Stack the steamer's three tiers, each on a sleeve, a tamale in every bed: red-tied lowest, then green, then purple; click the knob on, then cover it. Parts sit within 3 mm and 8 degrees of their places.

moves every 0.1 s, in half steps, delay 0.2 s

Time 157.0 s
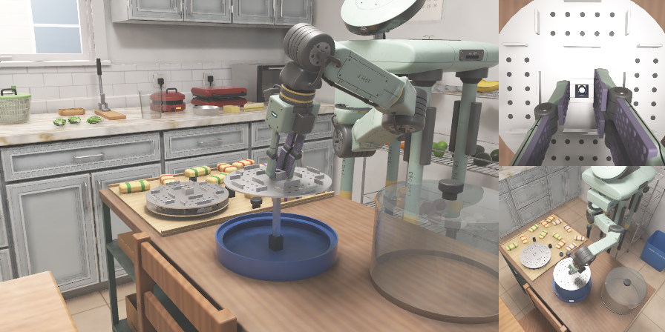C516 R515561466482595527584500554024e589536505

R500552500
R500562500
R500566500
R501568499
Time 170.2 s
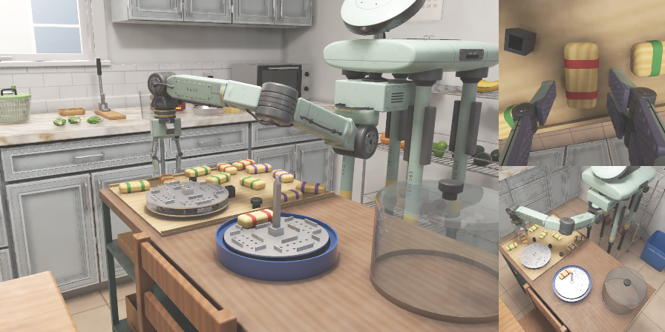C516 R438590577500600500406500466054e517537534

R501520501
hold
hold
R500500500500500500481
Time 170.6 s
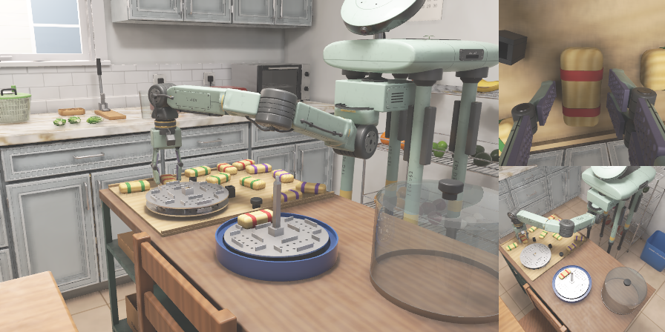C516 R438597576500600500406500465054e517540532

hold
hold
hold
hold
hold
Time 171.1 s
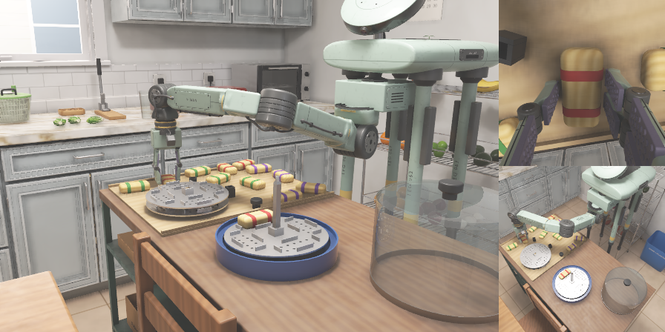C516 R438598576500600500406500465043e517540532

hold
hold
R500476500
R501454496499502501500
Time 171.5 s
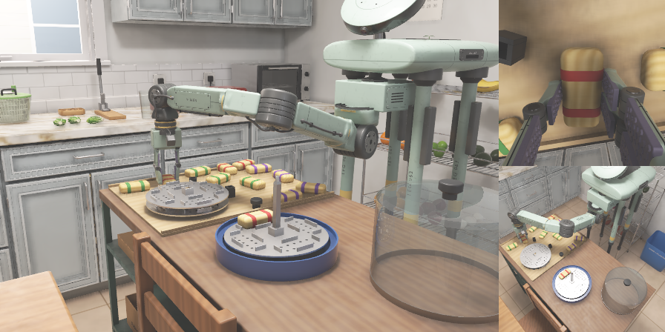C516 R438598576500600500406500465040e517540532

R511436486499506501500
R522434469500510500500
R538446445501516499500
R550458426501522499500
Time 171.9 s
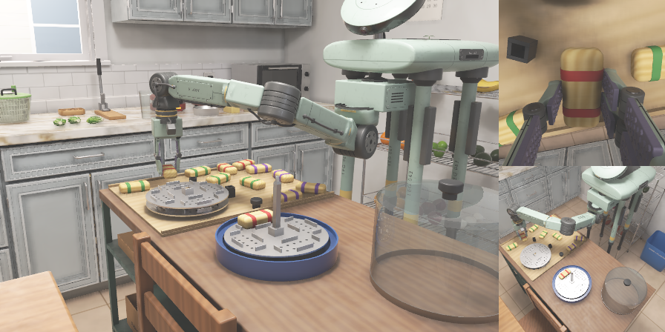C516 R440588574499600500405499468040e519536533

R559468412499526499500
R561470412499528499500
R561472412499528499500
R561474412500528500500e569506456
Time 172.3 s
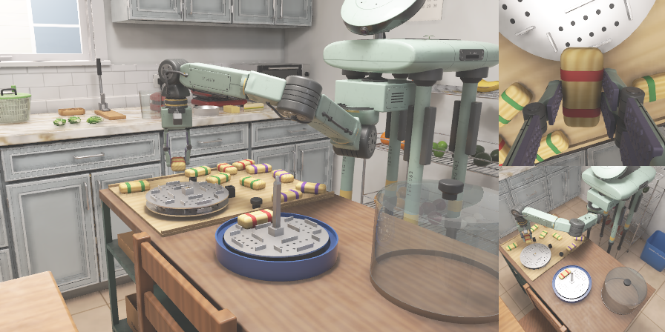C516 R449580561499600500402499481040e531532524

R560474410501528499500
R561472409500528497500
R561472412499528499500
R560474413499526499500
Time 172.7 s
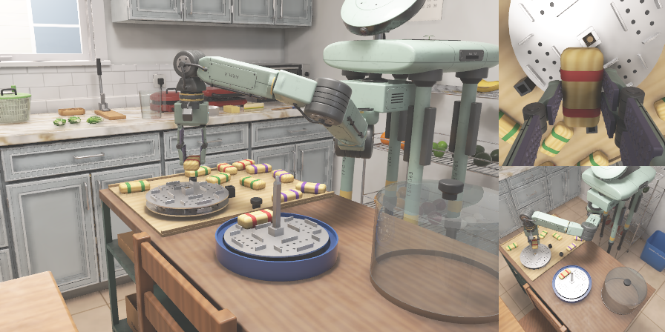C516 R464573539499600501400499505040e546533514

R561474409499528499500
R560472410500528500500
R560472410500528500500
R561472412499528499500
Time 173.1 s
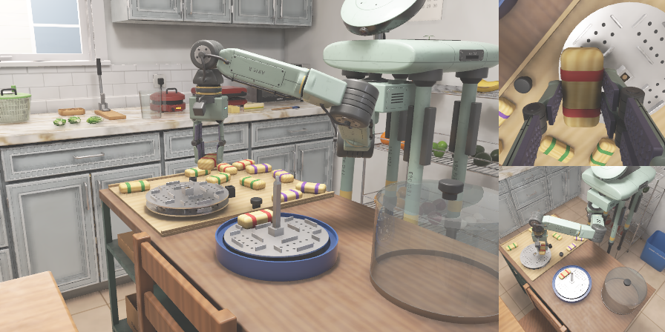C516 R477567520500600500403500526040e561534508

R560474413499528499500e542510488
R560474413499526499500e541506493
R559474412500526500500e544482504
R561472412500528500500e542478508
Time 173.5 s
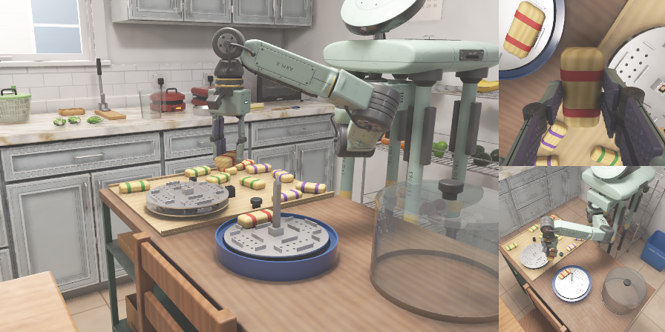C516 R489562503500600500410500543040e572535505

R561472412499528499500
R559472412499528499500
R559472412499528499500
R561474412497528500500e516484507
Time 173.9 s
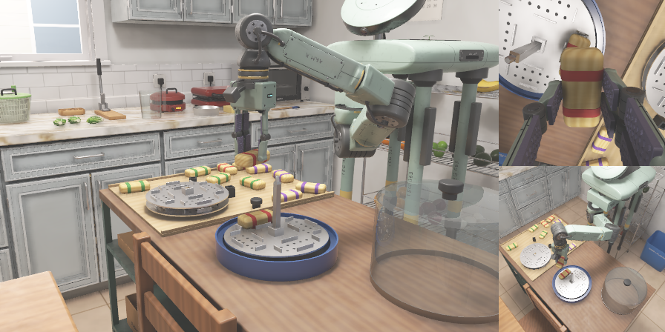C516 R504555482500600501422500562040e581533506

R561484412497528500500e514482508
R559496415499526501500e509492503
R549526427500524500500e511512494
R538558442499518499500
